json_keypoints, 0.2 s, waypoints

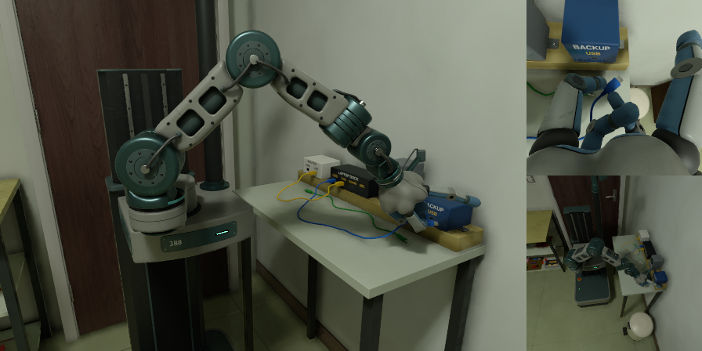R 394 513 76, 10 63 -77, 74 -56 -37, 9, tips 0 -31 160, 118 0 143, 0 -3 149, 24 0 98. Base. Camera 893 -165 421, -85 44 -28, 46 89 -1
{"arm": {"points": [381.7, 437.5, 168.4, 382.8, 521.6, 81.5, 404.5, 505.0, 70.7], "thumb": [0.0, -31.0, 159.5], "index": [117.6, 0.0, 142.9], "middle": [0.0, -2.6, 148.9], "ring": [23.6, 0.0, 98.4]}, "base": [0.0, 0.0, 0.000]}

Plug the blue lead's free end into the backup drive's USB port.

{"arm": {"points": [390.6, 439.1, 170.2, 381.6, 520.3, 81.7, 397.9, 511.5, 74.3], "thumb": [0.0, -18.3, 155.2], "index": [117.9, 0.0, 142.9], "middle": [0.0, -13.3, 140.6], "ring": [23.5, 0.0, 98.4]}, "base": [0.2, 0.0, 0.000]}
